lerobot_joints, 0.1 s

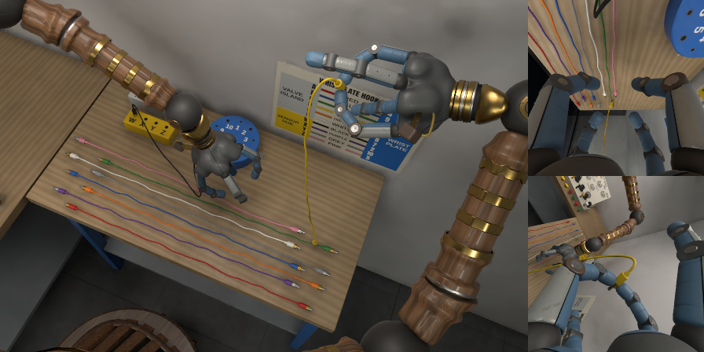R joints 45 70 -42 82 128 -102 14, 681 -223 649, -21 92 -34, 85 34 40, 7, tips 0 -13 161, 115 0 177, 0 14 161, -129 0 171. L joints 30 89 -118 106 79 -37 -42, 632 -48 152, 10 -44 -89, 55 77 -32, 80, tips 0 49 179, 50 0 179, 0 -50 179, -50 0 179. Torso joints 510. Base. Camera 214 -379 1243, 39 23 -89, 59 -81 5
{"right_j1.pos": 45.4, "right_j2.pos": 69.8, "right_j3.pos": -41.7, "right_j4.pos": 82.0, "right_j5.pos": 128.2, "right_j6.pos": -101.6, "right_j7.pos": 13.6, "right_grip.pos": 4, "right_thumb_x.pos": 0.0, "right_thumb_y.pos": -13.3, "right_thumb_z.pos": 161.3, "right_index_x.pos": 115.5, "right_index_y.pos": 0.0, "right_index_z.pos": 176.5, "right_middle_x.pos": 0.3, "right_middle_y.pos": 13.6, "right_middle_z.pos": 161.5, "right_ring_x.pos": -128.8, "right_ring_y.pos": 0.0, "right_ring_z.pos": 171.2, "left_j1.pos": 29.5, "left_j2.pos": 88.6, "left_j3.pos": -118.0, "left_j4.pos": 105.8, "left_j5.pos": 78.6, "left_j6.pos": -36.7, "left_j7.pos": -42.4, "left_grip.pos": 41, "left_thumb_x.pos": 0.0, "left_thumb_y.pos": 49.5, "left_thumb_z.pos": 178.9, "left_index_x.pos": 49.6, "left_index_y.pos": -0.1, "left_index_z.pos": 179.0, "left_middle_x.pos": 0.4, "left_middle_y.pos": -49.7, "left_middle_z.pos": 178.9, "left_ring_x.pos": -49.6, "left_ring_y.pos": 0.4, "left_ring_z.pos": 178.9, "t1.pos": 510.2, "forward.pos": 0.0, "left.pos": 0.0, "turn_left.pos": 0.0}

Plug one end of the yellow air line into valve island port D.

{"right_j1.pos": 45.4, "right_j2.pos": 69.8, "right_j3.pos": -41.7, "right_j4.pos": 82.0, "right_j5.pos": 128.2, "right_j6.pos": -101.6, "right_j7.pos": 13.6, "right_grip.pos": 0, "right_thumb_x.pos": 0.0, "right_thumb_y.pos": -6.0, "right_thumb_z.pos": 156.3, "right_index_x.pos": 115.5, "right_index_y.pos": 0.0, "right_index_z.pos": 176.5, "right_middle_x.pos": 0.1, "right_middle_y.pos": 0.8, "right_middle_z.pos": 152.3, "right_ring_x.pos": -128.7, "right_ring_y.pos": 0.0, "right_ring_z.pos": 171.4, "left_j1.pos": 29.5, "left_j2.pos": 88.6, "left_j3.pos": -118.0, "left_j4.pos": 105.8, "left_j5.pos": 78.6, "left_j6.pos": -36.6, "left_j7.pos": -42.4, "left_grip.pos": 41, "left_thumb_x.pos": 0.0, "left_thumb_y.pos": 49.6, "left_thumb_z.pos": 178.9, "left_index_x.pos": 49.7, "left_index_y.pos": -0.1, "left_index_z.pos": 179.0, "left_middle_x.pos": 0.4, "left_middle_y.pos": -49.8, "left_middle_z.pos": 178.8, "left_ring_x.pos": -49.7, "left_ring_y.pos": 0.4, "left_ring_z.pos": 178.9, "t1.pos": 510.2, "forward.pos": -0.1, "left.pos": 0.0, "turn_left.pos": 0.0}
